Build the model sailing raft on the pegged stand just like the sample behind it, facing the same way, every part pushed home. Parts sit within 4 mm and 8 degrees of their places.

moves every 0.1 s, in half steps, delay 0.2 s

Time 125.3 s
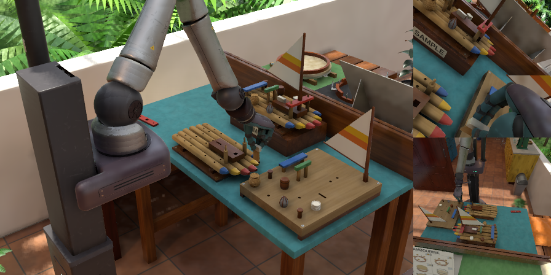C530 R530708596500600500581500559007t515536624i523558625m506559625r490542556l478541551e476576580

R410500630
R419500628
R434506610
R451518585
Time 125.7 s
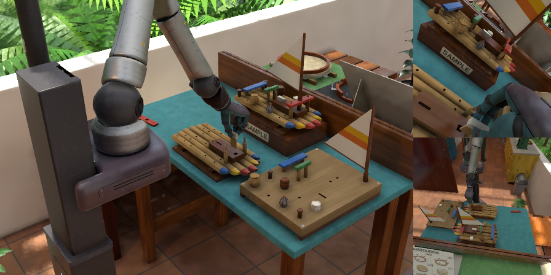C530 R512708620500600499580500560007t515536624i523558625m506559625r490542556l478541551e453578592

R469528553
R484532526
R493526508
hold
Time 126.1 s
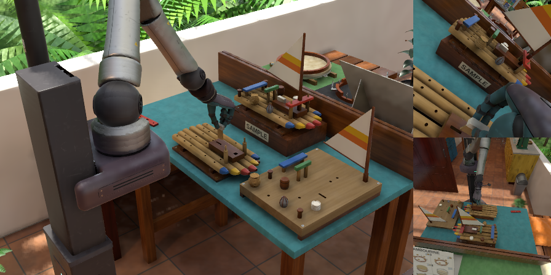C530 R505711634500600499580501560007t515536624i523558625m506559625r490542556l478541551e444584597

hold
hold
hold
hold
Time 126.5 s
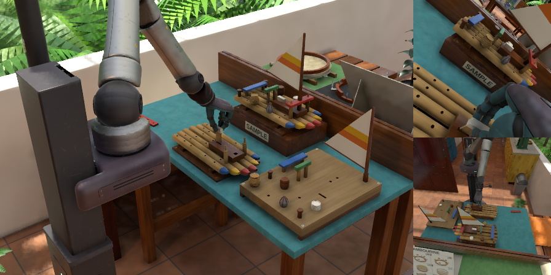C530 R504714634500600500580500560007t515536624i523558625m506559625r490542556l478541551e444586599

hold
hold
R501498496
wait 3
R501500498503502503500
R501502498505504504500
R501504498
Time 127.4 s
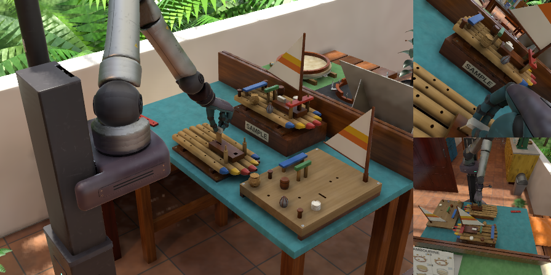C530 R504714634500600500580500560007t515536624i523558625m506559625r490542556l478541551e444586599

R499504497501504503500e498506506
R499506497e495508507
R499508497e497510508
R501510498e499512508
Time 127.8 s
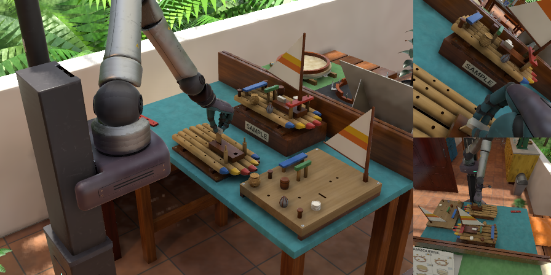C530 R504715634498600501582501558007t515536624i523558625m506559625r490542556l478541551e446586599

R501512498e501514509
R501514498e500516511
R499518497e500518513
Re500516511
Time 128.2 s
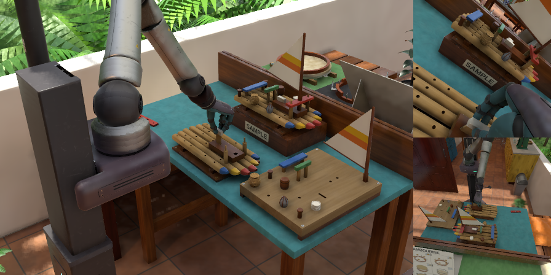C530 R504717635498600501582501558007t515536624i523558625m506559625r490542556l478541551e446587600

R499512496
Rt502514495m500495499r500501499
hold
hold
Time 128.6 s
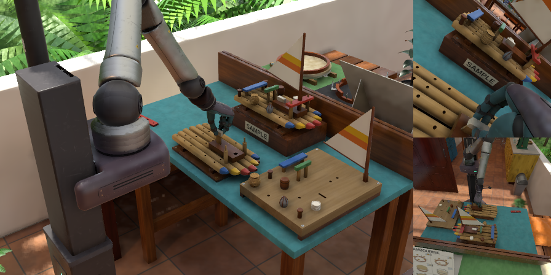C530 R505718635498600502582501558007t515536624i523557625m506558624r490542556l478541551e446589601

R498512495t503521492i498489496m499492496
R498518495t504524490i498487495m499490495
R498526495t504524490
R498532495
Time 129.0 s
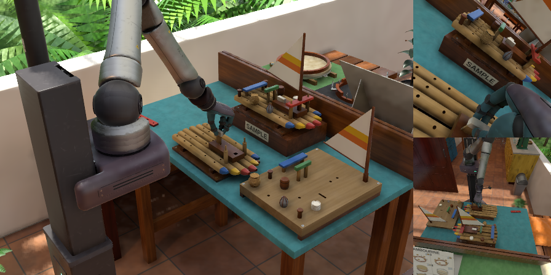C530 R505718635498600502582501558007t515537624i523558625m506559625r490543555l478541551e446589601

R498534495
R499534496
R499536496
R499536496
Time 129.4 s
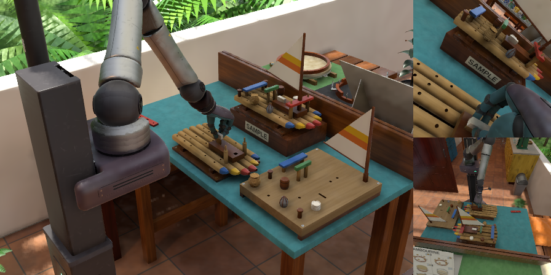C530 R504722635498600502582501558006t515537624i524557625m507558625r490543555l478541551e446592603

R499532496
R499528496
R498522495
hold
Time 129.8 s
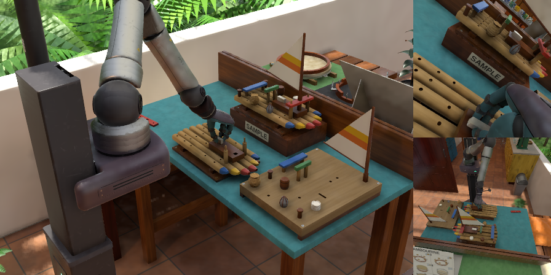C530 R505726635498600501582501558006t515537624i524557625m507558625r490543555l478541551e446595605

Rt503524490m499489495
hold
hold
R498510495t501513496i499494498m500494498
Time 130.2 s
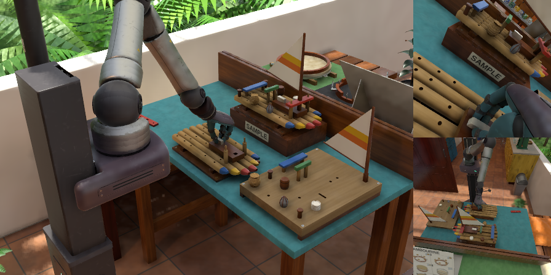C530 R505726635498600502582500558006t515537624i524557625m506558625r490543555l478541551e446596605

R498506495t501500500i500499500m501500500
R498504495t500498500i500502500m500502500
R498502495t500496500i500504500m500504500
Rt500494500i500507500m499506500r500499502l500499501
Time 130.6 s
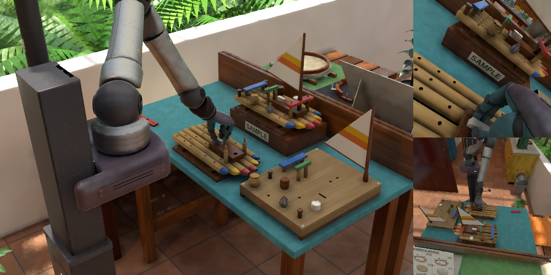C530 R505726635498600502582501558009t515535624i524558625m507559625r490543555l478541551e446596605

R499500496t500493500i500508500m499507500r500498506l501498505
R499494496t500493501i500507501m499507501r500499504l500499504
R499486496t500494501i499506501r500498504l501498504
R499472496t500498501m500502501r500499505l500499504
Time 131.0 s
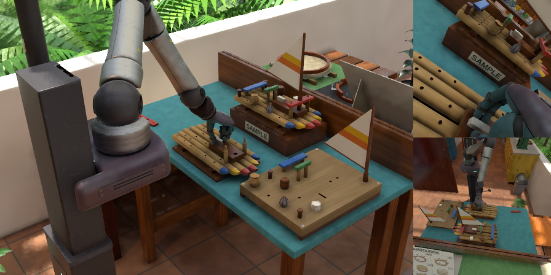C530 R504726635498600501582501558019t515530624i524564625m506565624r490541559l478540553e446596605

R499460497t500501500i500499500m500498500l501499504
R501460498i500497500m501497500r500500504l500501503
R501468498l501500502
Rl500500501
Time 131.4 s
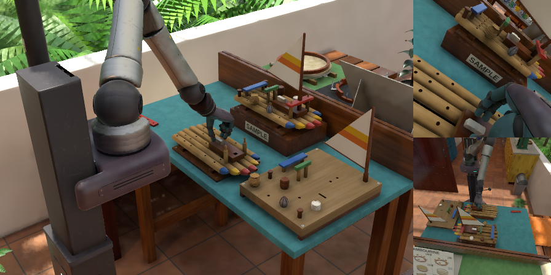C530 R504721635498600501582501558024t515528625i524566626m506566625r490540565l479539559e446591603

R501490498m500499500
hold
hold
hold
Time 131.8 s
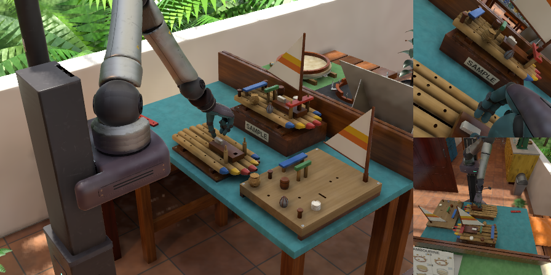C530 R504719635498600501582501558022t515528625i523565626m507565625r490540566l479539560e446589601

R499490496t500493500i500508500m500508500
R501478492500498500500
R510462476500496500500
R522452457500490500500t500497500
R539454425500480500500e578442440
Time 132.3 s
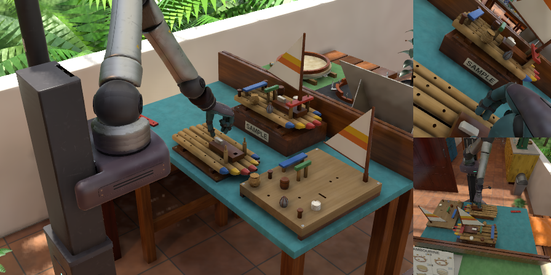C530 R505717634498600501581501558034t515523625i523572626m507571625r490540566l478539560e446588601

R554464400500468500500e615444426
R564478376500456500500e642454414
R570488366500448500500e654468404
R571494357503444499500e650482398
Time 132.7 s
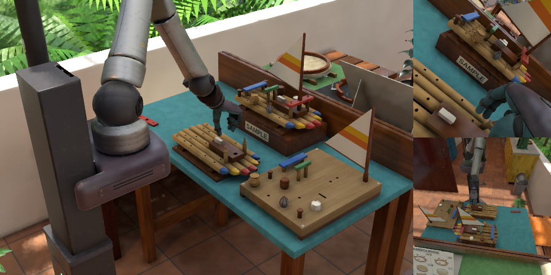C530 R511711622498600500574501567037t515521625i523573626m507573625r490540566l478539560e457579592

R572496356503442499500e638494398
R572498354502442501500e620506404
R573500352500442500500
R574502350500442500500
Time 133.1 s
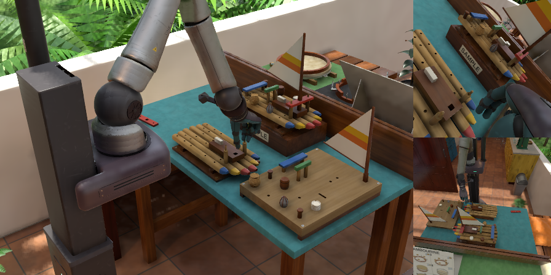C530 R525709597500600501546500589037t515521625i523573626m507573625r490540566l478539560e485576573

R572502349500442500500
R572506349498442499500
R569512350497444501500
R565530364497452501500
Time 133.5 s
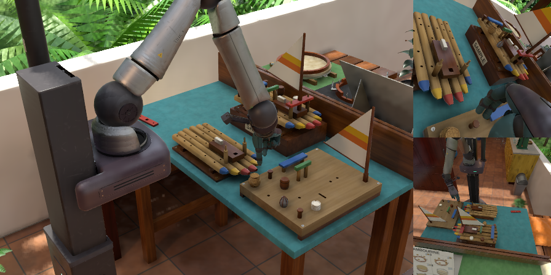C530 R537709577500600501519499598037t515521625i523573626m507573625r490540566l478539560e497579564

R556546382499462502500
R540562416500476500500
R522570448
R509570475
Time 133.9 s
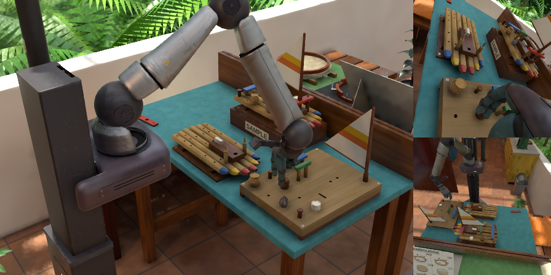C530 R547715556500600500493500600037t515521625i523573626m507573625r490540566l478539560e510589555

R501566490
R499554497
R498542499
R500524500
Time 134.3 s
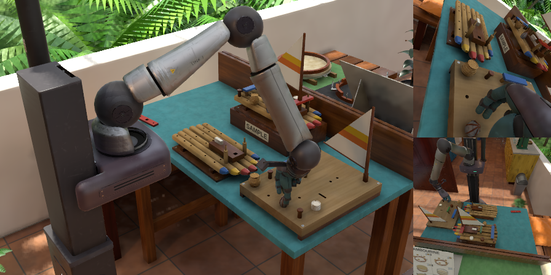C530 R549727551499600500490500599037t515521625i523573626m507573625r490540566l478539560e519601551

R498512499
hold
hold
hold
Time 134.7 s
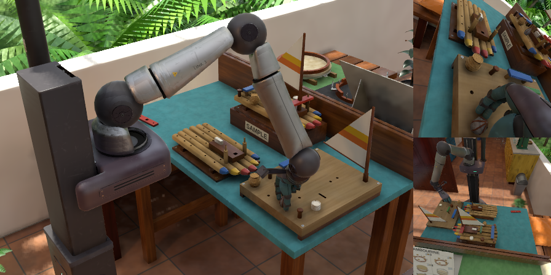C530 R549730551500600500490500599037t515521625i523573626m507573625r490540566l478539560e520604551

hold
hold
R497498501
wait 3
Rt500506500i500494500m500495500
hold
Rt500506500i500494500m500495500
Rt500505500i500494500m500495500
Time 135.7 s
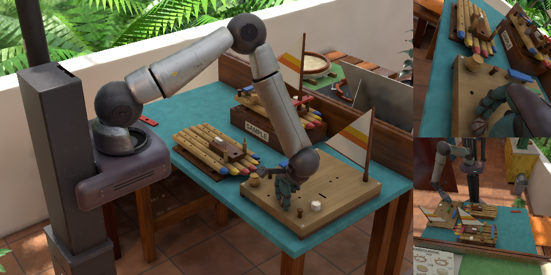C530 R549730551500600500490500599032t515523625i523570626m507571625r490540566l478539560e520604551

Rt500505500i500494500m500495500
Rt500505500i500494500m500495500
Rt500500499m500494500
Rt500503499i500497499m500499499
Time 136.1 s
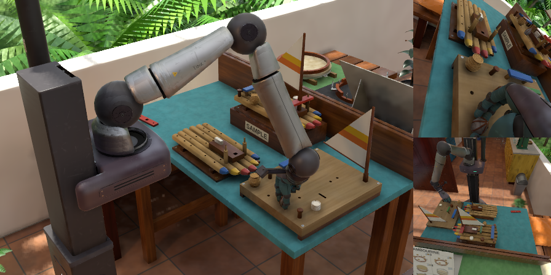C530 R549730551500600500490500599021t515529625i523564626m507565626r490540566l478539560e520604551

Rt501508497i500496498m500498498r500500499l500501499
Rt502514497i499495498m499497498r500500497l501500497
R498498499t502514496m499496498l501501497
R498490499t501512497i499494498m499495498r500500497
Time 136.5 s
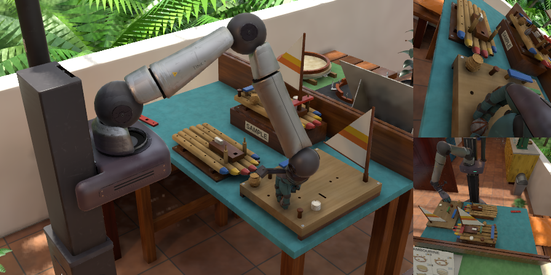C530 R549730551500600500490500599019t515528624i524562626m507563625r490540566l478539559e520604551

R498480499i499493498r500500497l501500498
R498466499m500495498l500500498
R496456501r500500497l500500498
R487448506
